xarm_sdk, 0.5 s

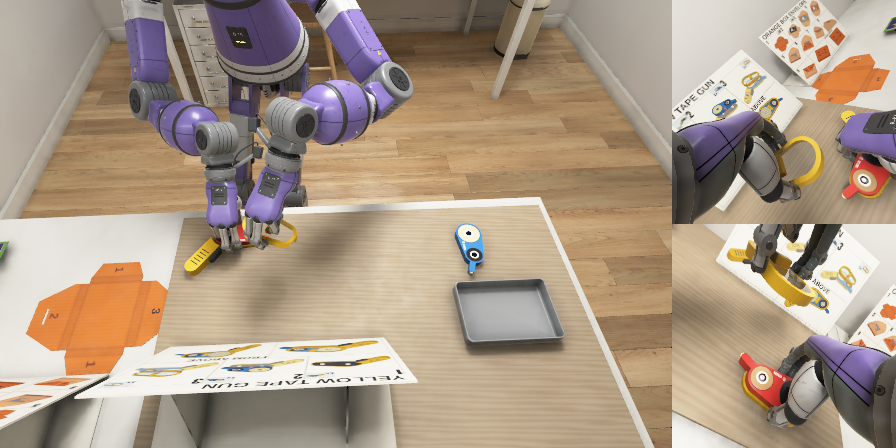R 510 96 831, 1 0 -100, 98 17 1, 50, tips 15 12 124, 24 76 125, 6 78 125, -10 40 66. L 560 203 947, 0 0 -100, -96 27 0, 52, tips 14 -11 124, 24 -80 125, 6 -77 125, -11 -43 56. Base. Camera 990 411 1591, -58 -10 -81, -16 99 0
right.set_servo_cartesian([509.8, 96.0, 831.4, 179.5, 0.0, 100.0])
right.set_gripper_position(442)
right.move_thumb(15.2, 12.1, 124.3)
right.move_index(23.9, 75.6, 125.2)
right.move_middle(6.3, 78.3, 125.3)
right.move_ring(-10.2, 40.2, 66.1)
left.set_servo_cartesian([559.7, 202.5, 947.0, -179.9, -0.1, -105.6])
left.set_gripper_position(465)
left.move_thumb(14.2, -11.0, 124.4)
left.move_index(23.7, -79.5, 125.3)
left.move_middle(5.7, -77.5, 125.3)
left.move_ring(-10.7, -43.4, 56.1)
base.move(0.0, 0.0, 0.0)

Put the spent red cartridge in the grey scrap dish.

right.set_servo_cartesian([509.7, 96.1, 838.8, 179.5, 0.0, 100.0])
right.set_gripper_position(267)
right.move_thumb(20.1, 64.9, 104.2)
right.move_index(21.1, 49.9, 117.7)
right.move_middle(5.1, 52.8, 116.3)
right.move_ring(-10.2, 40.3, 61.4)
left.set_gripper_position(332)
left.move_thumb(20.2, -63.0, 105.4)
left.move_index(21.7, -50.8, 118.3)
left.move_middle(5.2, -51.2, 116.0)
left.move_ring(-10.7, -43.5, 56.1)
